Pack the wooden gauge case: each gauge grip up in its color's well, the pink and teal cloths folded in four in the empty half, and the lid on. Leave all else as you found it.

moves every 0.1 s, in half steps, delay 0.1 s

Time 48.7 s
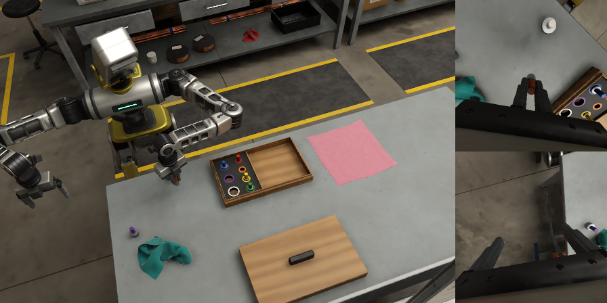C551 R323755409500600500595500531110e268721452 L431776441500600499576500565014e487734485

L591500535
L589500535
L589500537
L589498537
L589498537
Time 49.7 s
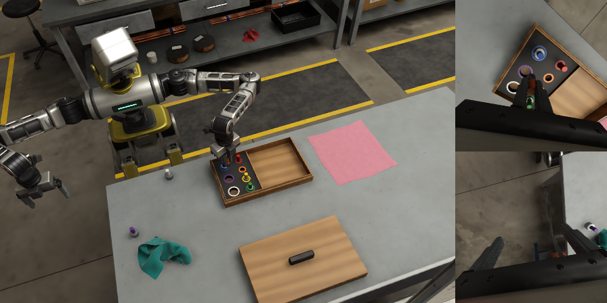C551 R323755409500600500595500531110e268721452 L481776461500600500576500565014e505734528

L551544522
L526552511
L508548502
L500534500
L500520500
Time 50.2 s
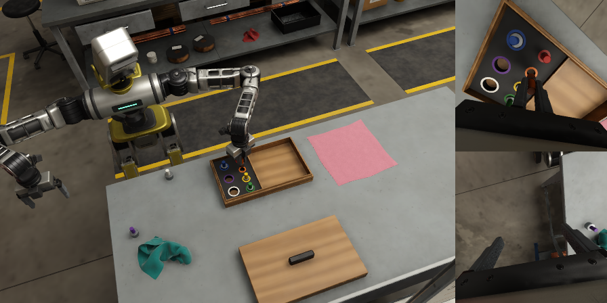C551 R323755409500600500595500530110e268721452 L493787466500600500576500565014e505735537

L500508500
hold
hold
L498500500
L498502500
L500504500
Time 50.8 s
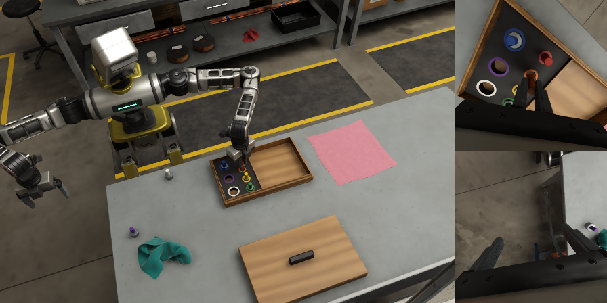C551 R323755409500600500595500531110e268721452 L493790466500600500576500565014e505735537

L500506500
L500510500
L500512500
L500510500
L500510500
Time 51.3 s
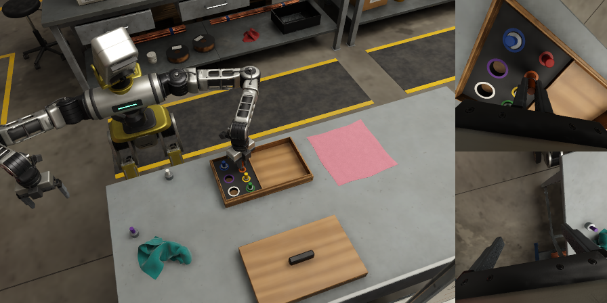C551 R323755409500600500595500531110e268721452 L493792466500600500576500565014e505736537

L500512500
L500512500
L500510500
L500510500
L500508500
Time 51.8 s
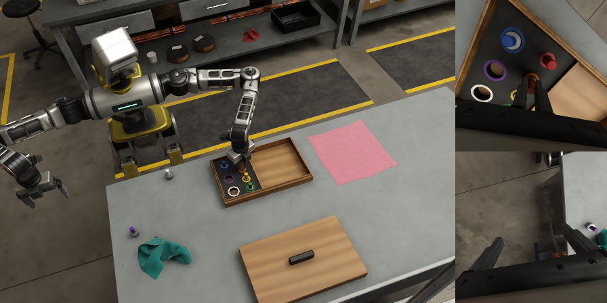C551 R323755409500600500595500531110e268721452 L493795466500600500576500565014e505736537

L500504500
L500502500
hold
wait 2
L500500500500500500514
hold
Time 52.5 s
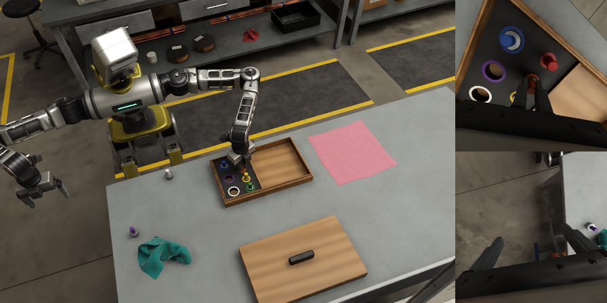C551 R323755409500600500595500531110e268721452 L493796466500600500576500565014e505737537

hold
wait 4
L500494500
L500484500
L500470500
L498456500
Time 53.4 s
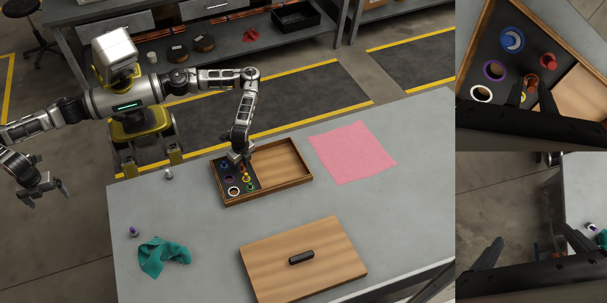C551 R323755409500600500595500531110e268721452 L493795466500600500576500565028e505736537

L488440500e502484498
L474436501e502482492
L444456498
L418480497
L404494497
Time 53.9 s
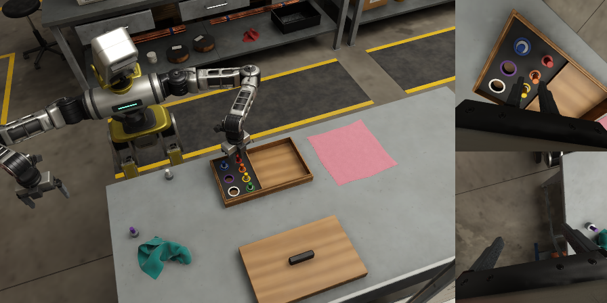C551 R323755409500600500595500531110e268721452 L486781466501600499576500565028e505733535

L402498497500500500503
L402500497
L404502497500500502503
L404502497
L402500497500500500503e482500421
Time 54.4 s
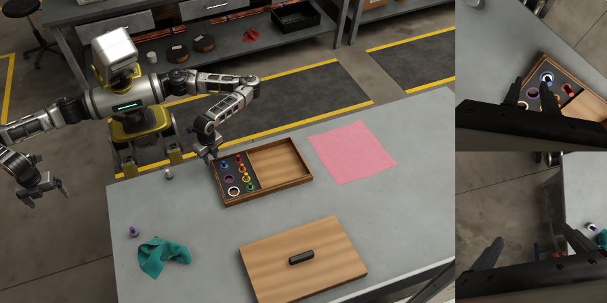C551 R323755409500600500595500530110e268721452 L459780465501600500576500565033e504735521

L402500497e477496415
L402500497
L402500497
L404500497500500502504
L412508499
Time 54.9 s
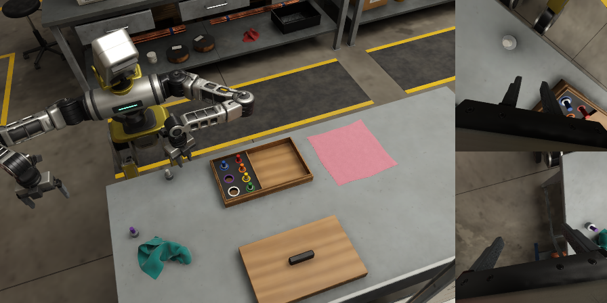C551 R323755409500600500595500531110e268722452 L432780465501600500576499565036e496735496

L422514498
L444526498
L468534499
L488530500
L498520500
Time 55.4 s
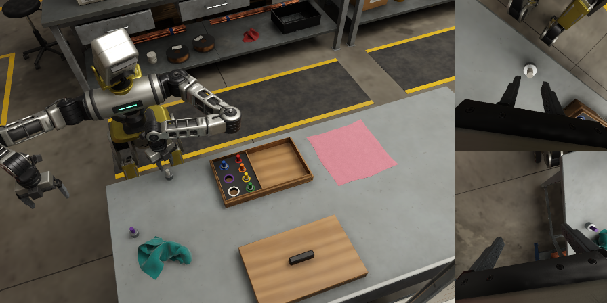C551 R323755409500600500595500531110e268721452 L414786464500600500576500565040e484738481

L500510500
hold
L500500500
hold
Re498488502 L500500500500500500496
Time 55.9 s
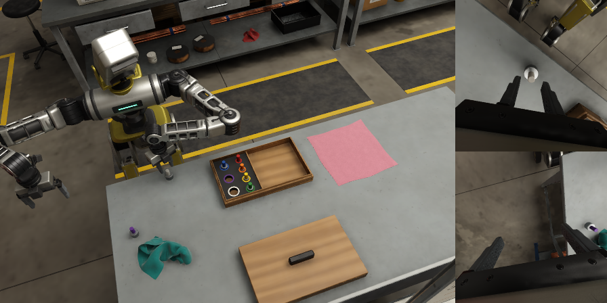C551 R323755409500600500595500531110e268721452 L414788464500600500576500565040e483740481

L500504500
L500512500500500500497
L502522500
L502530500500500500497
L500534500
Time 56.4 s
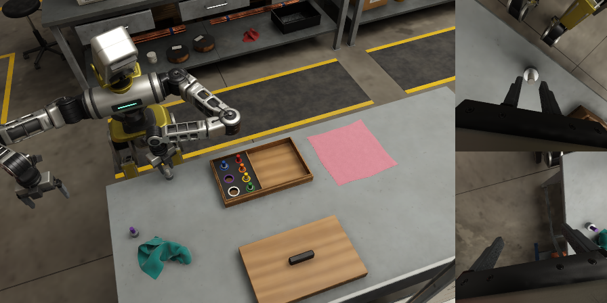C551 R323755409500600500595500531110e268720452 L414792464500600500576500565030e484741482

L500532500
L500524500
L500516500
hold
hold
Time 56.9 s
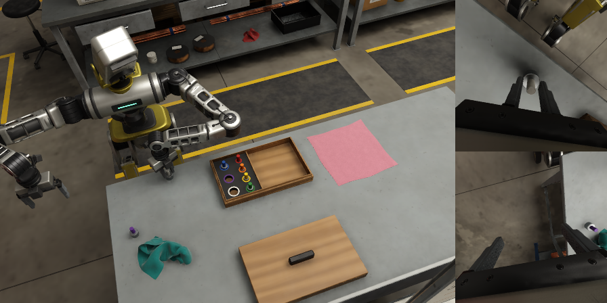C551 R323755409500600500595500531110e268720452 L414799464500600500576500565030e483745482

L502500500500500500470
hold
L500500500
hold
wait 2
L500492500
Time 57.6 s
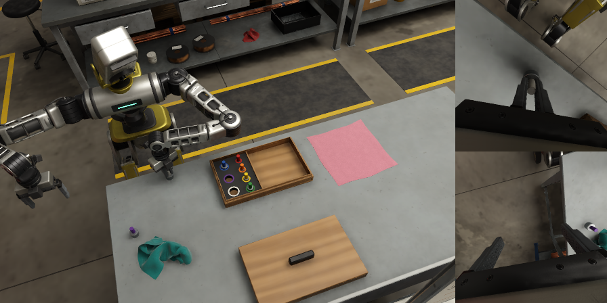C551 R323755409500600500595500531110e268720452 L414799464500600500576500565014e484745483

L500484500
L500470500
L500456500
L500438500
L504426498
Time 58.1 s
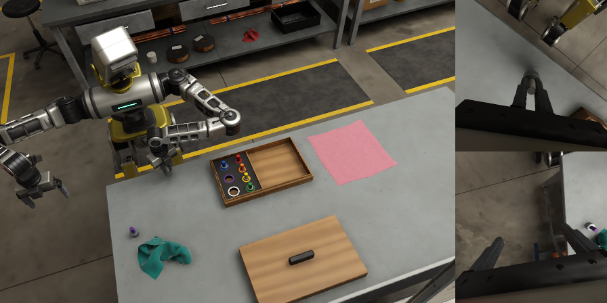C551 R323755409500600500595500531110e268720452 L414791464500600500576500565014e484742482

L524430491
L551442482
L571466474
L583488471
L587498469
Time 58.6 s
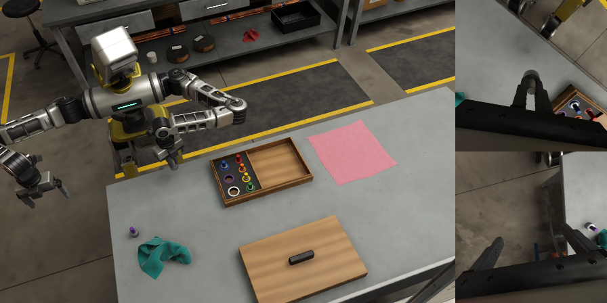C551 R323755409500600500595500531110e268720452 L426776460500600500576500564014e490733488

L587500469
L587500469
L589498469
L587498469
L587500469
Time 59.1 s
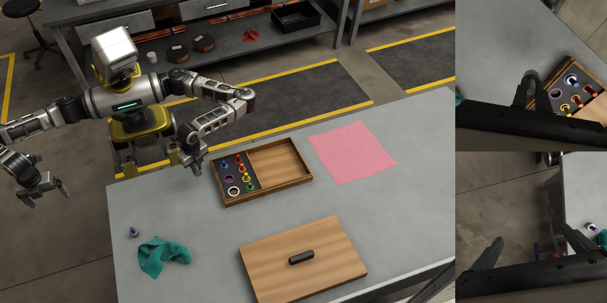C551 R323755409500600500595500531110e268720452 L451776451500600500576500565014e498734502

L587500469e511492526
L587498469
L587498469
L583504469
L567524476
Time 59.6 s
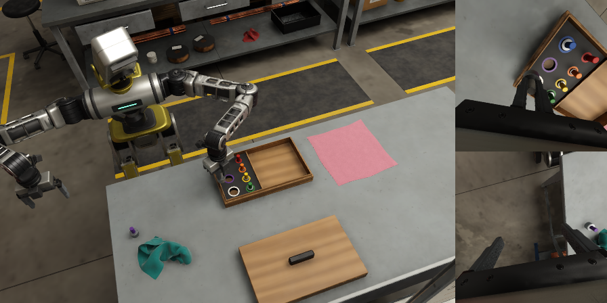C551 R323755409500600500595500530110e268720452 L475777442500600500576500565014e501733509

L547546483
L524552491
L506546498
L498532500
L500518500
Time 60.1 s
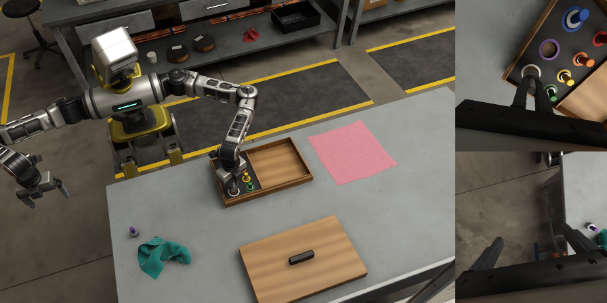C551 R323755409500600500595500531110e268720452 L484788439500600500576500564014e501736509

L500506500
hold
hold
L498500500
L498502500
L500504500
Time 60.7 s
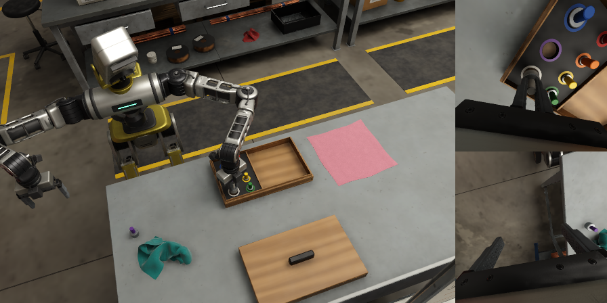C551 R323755409500600500595500531110e268720452 L484790439500600500576500565014e501737509

L500508500
L500510500
L500510500
L500510500
L500510500
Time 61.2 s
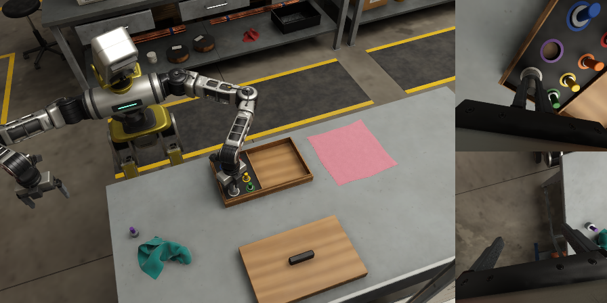C551 R323755409500600500595500531110e268720452 L484793439500600500576500565014e501738509

L500510500
L500510500
L500510500
L500510500
L500508500
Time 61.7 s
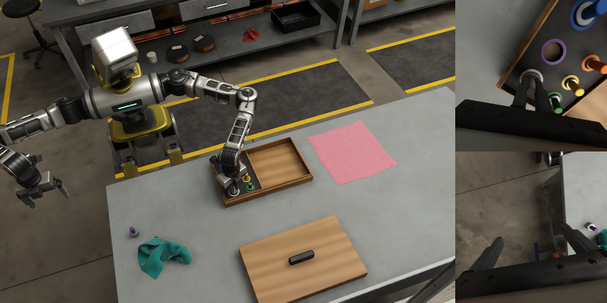C551 R323755409500600500595500531110e268720452 L484796439500600500576500565014e501739509

hold
hold
hold
L500500500500500500514
hold
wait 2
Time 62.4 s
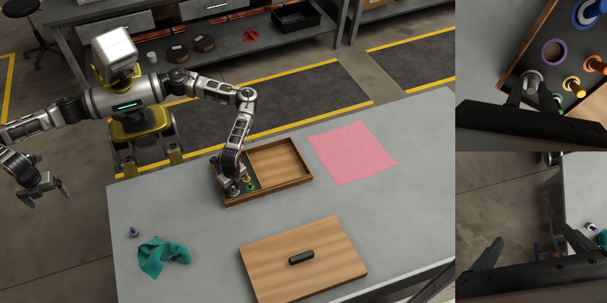C551 R323755409500600500595500531110e268720452 L484797439500600500576500564028e501740509

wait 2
L500496500
L500490500
L500476500
L500460502
L494446498
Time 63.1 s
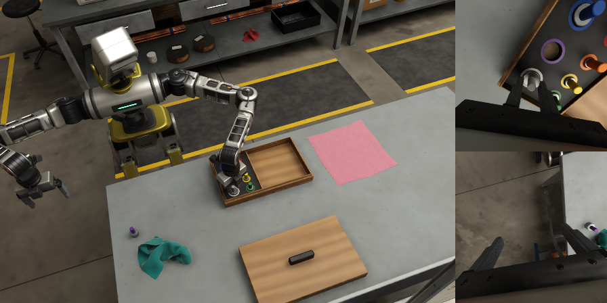C551 R323755409500600500595500531110e268720452 L484793439500600500576500564028e501739509

L482436493
L459444483
L431468470
L411488461e472490437
L407498461
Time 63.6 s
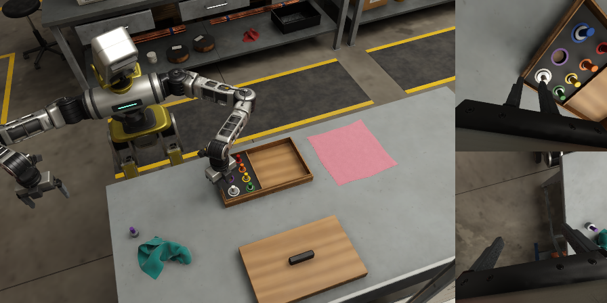C551 R323755409500600500595500531110e268720452 L472780434500600500576500564028e499735503

L407500461
L407500461
L407500459500500500503
L407500459
L407500461498500500505
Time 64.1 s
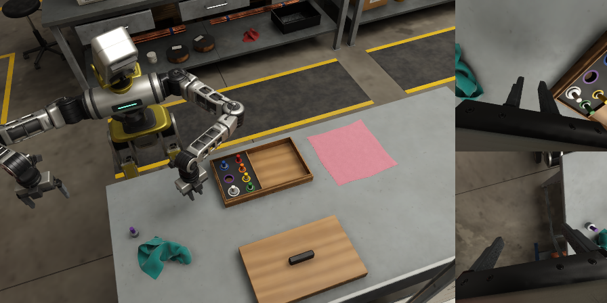C551 R323755409500600500595500531110e268720452 L446780423501600500576499564028e487734485

L407502461
L407502461500500502507
L407500461
L407500461500500500505
L407500461
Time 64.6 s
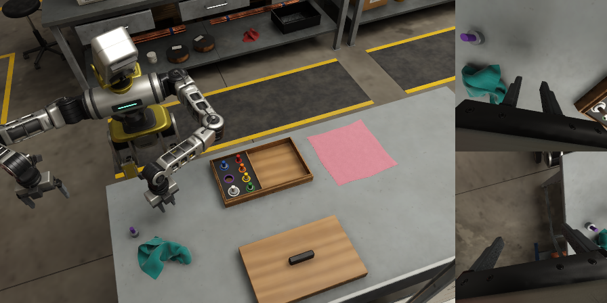C551 R323755409500600500595500531110e268720452 L420780413500600500576500565037e468734469

L407498459
L407498459
L411504463
L419510465
L437518472498500500503
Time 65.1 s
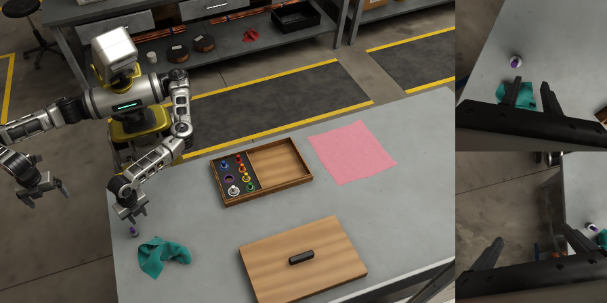C551 R323755409500600500595500531110e268720452 L395781402500600501576499565037e441732459

L459530481
L480534489
L494528496
L498516498
hold
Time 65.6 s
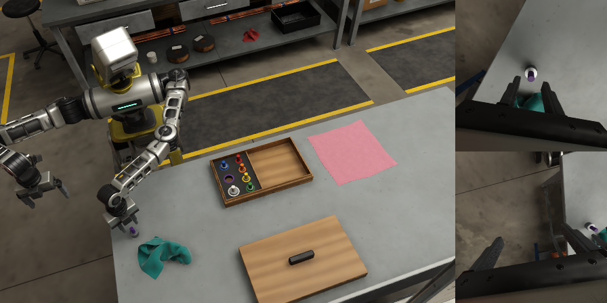C551 R323755409500600500595500531110e268720452 L387788399500600500576500565040e426734459

hold
hold
L502504500500500500496
L502512500500500500492
L500522500
L500530500
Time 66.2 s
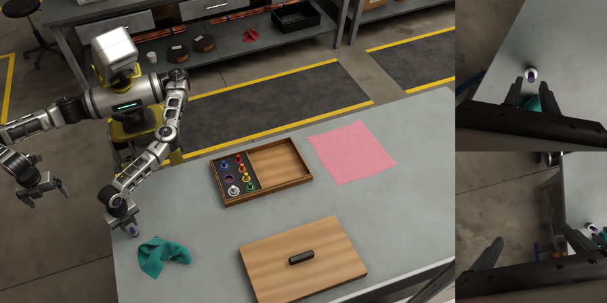C551 R323755409500600500595500531110e268720452 L387789399501600500576500565032e426735459

L500534500
L502534500
L500524500
L500514500500500500497
hold
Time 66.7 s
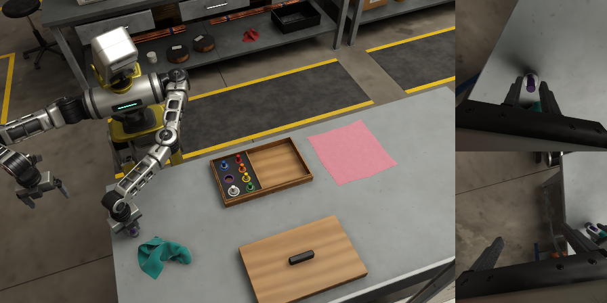C551 R323755409500600500595500531110e268720452 L387798399500600500576500565032e426739459

L500502500
L500500500498500500470
hold
L500500500
hold
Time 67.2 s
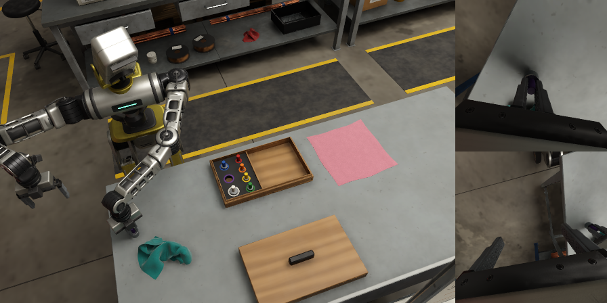C551 R323755409500600500595500531110e268720452 L387798399501600499576500565014e426740459

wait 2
L500494500
L500484500
L500468500
L500454500
L502436500
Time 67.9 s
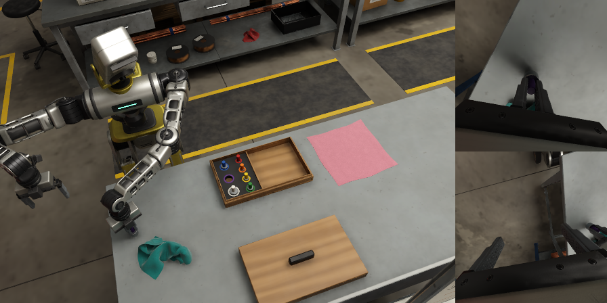C551 R323755409500600500595500531110e268720452 L387795399500600499576500565014e427738459

L506428504
L523430517
L547444531
L569468542502500500500
L579490548
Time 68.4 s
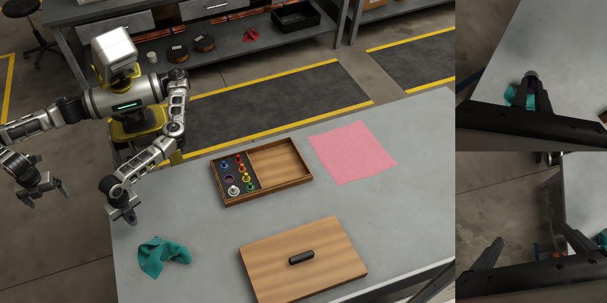C551 R323755409500600500595500531110e268720452 L392778402501600499576500565014e437730459

L580500551
L580500551
L582500551
Re500498500 L582502553e585516545
L580502553
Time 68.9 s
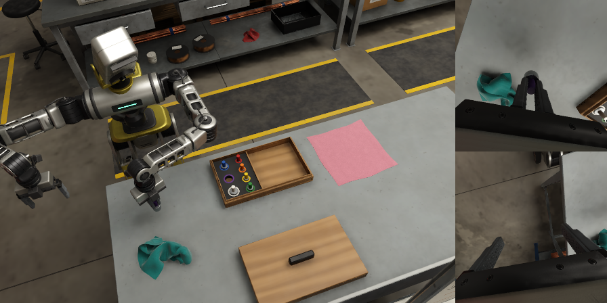C551 R323755409500600500595500531110e268720452 L414776415501600499576500565014e464731467

L580502551
L580500551
L580498551
L581500549
L581500549
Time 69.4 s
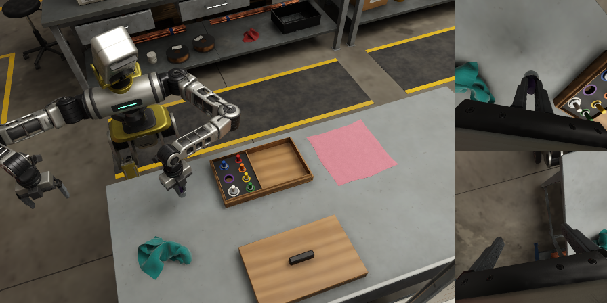C551 R323755409500600500595500531110e268720452 L437776430501600499576500565014e485733482

L580500551
L580498551
L580498551
L581500549
L581500549
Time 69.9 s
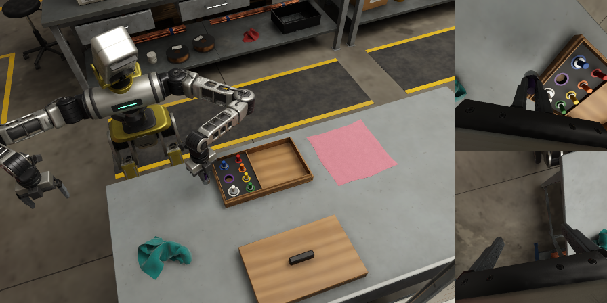C551 R323755409500600500595500531110e268720452 L459776443501600499576500565014e499734503

L577504548
L563524538
L543544527
L524552515502500500500
L508546504
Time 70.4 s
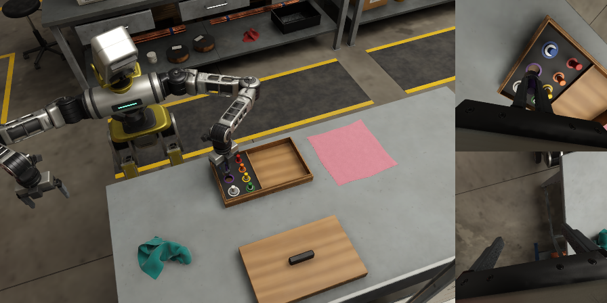C551 R323755409500600500595500531110e268720452 L478782455501600499576500564014e504735521

L500532500
L498520500
hold
hold
hold
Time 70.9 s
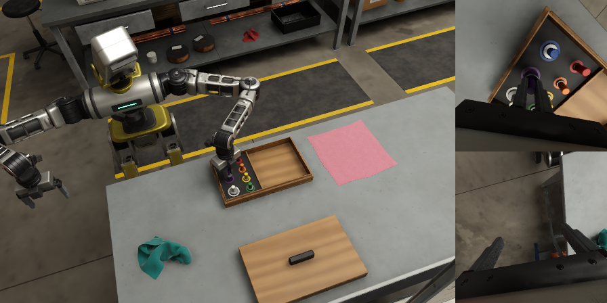C551 R323755409500600500595500531110e268720452 L479790455501600500576499564014e504737522

L500500498
L500502498
L498506498
L498508500
L500510500
L500510500
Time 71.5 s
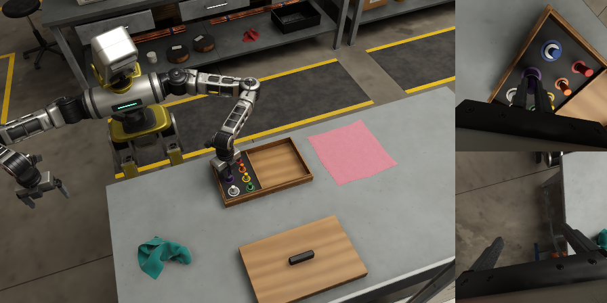C551 R323755409500600500595500531110e268720452 L479791455501600500576499565014e504738522

L500510500
L500510500
L500510500
L500510500
L500510500
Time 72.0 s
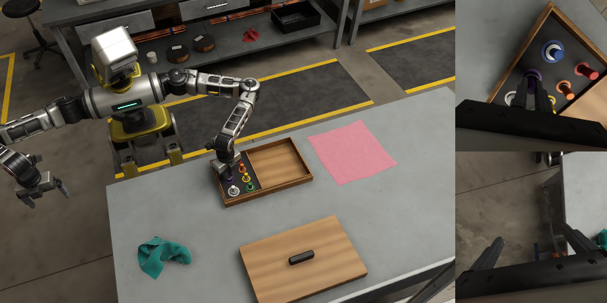C551 R323755409500600500595500531110e268720452 L479794455501600500576499565014e504739522

L500508500
L500506500
hold
hold
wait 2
L500502500500500500514
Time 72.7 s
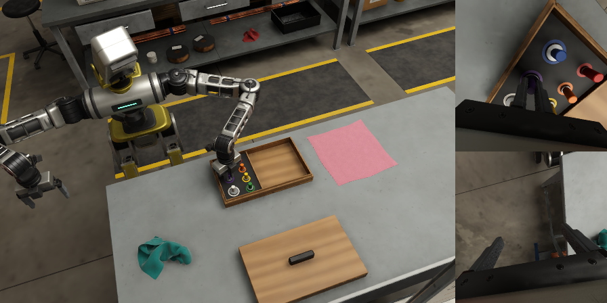C551 R323755409500600500595500531110e268720452 L479796455501600500576499565014e504739522

hold
hold
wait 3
L500496500
L500490500
L500478500
